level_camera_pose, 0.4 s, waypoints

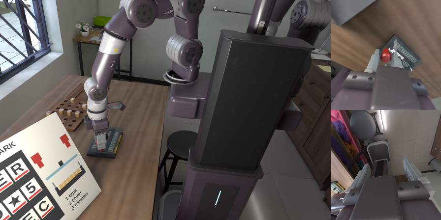R 468 381 1012, 0 100 0, 100 0 -8, 94. L -186 582 643, 0 100 1, -45 0 89, 37. Base. Camera 661, 5 54 84, 100 -10 0
R617595503500600500600500492094 L454645411500600501455500589037 B500500500

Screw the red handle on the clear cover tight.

L454645411500600500402500519037
